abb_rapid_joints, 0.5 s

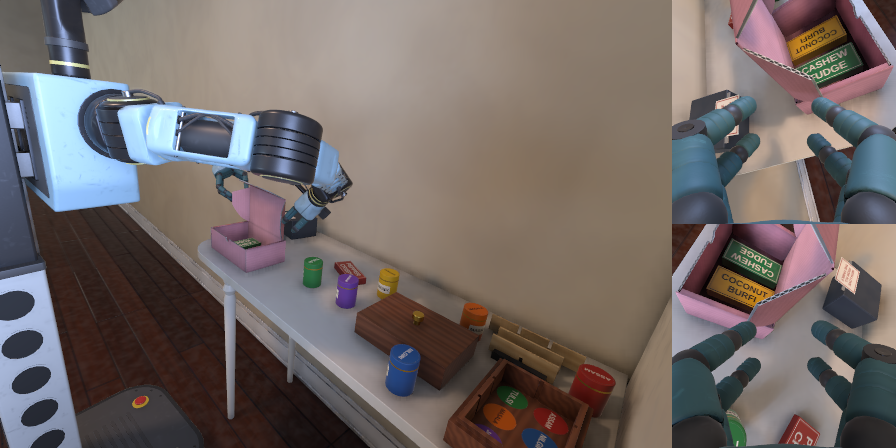R joints 99 75 -116 105 136 -45 -15, 477 -215 922, 19 72 -67, 90 13 41, 44, tips 18 -30 131, 19 30 131, -19 30 131, -19 -30 131. L joints 90 54 -106 93 138 -48 -16, 512 113 922, 4 -75 -66, -86 31 -41, 45, tips 18 30 131, 19 -31 131, -19 -30 131, -19 30 131. Torso joints 670. Base. Camera -155 -844 1217, 75 58 -32, 63 -77 10
T_ROB_R: MoveAbsJ [99.2,74.8,-116.2,105.0,135.7,-45.4,-14.6], vmax, fine, tool0;
T_ROB_R: g_MoveTo 44.3;
T_ROB_R: Set_thumb [18.4,-30.2,131.0];
T_ROB_R: Set_index [18.6,30.3,131.0];
T_ROB_R: Set_middle [-18.6,29.5,130.9];
T_ROB_R: Set_ring [-18.6,-29.8,131.0];
T_ROB_L: MoveAbsJ [90.3,53.7,-106.1,92.6,137.6,-48.2,-16.0], vmax, fine, tool0;
T_ROB_L: g_MoveTo 44.6;
T_ROB_L: Set_thumb [18.2,30.2,131.2];
T_ROB_L: Set_index [18.6,-30.5,131.3];
T_ROB_L: Set_middle [-18.6,-30.0,130.9];
T_ROB_L: Set_ring [-18.6,29.7,131.3];
Set_torso [670.3];
Set_base [0.0,0.0,0.0];

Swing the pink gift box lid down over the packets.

T_ROB_R: MoveAbsJ [98.1,70.3,-114.9,108.3,132.9,-38.2,-14.4], vmax, fine, tool0;
T_ROB_R: g_MoveTo 42.8;
T_ROB_R: Set_thumb [18.4,-29.2,131.0];
T_ROB_R: Set_index [18.6,29.9,131.1];
T_ROB_R: Set_middle [-18.6,28.5,130.9];
T_ROB_R: Set_ring [-18.6,-28.8,131.0];
T_ROB_L: MoveAbsJ [89.5,49.7,-104.5,95.4,134.1,-42.3,-16.0], vmax, fine, tool0;
T_ROB_L: g_MoveTo 42.9;
T_ROB_L: Set_thumb [18.2,29.7,131.6];
T_ROB_L: Set_index [18.6,-29.7,131.3];
T_ROB_L: Set_middle [-18.6,-29.0,130.9];
T_ROB_L: Set_ring [-18.6,28.7,131.3];
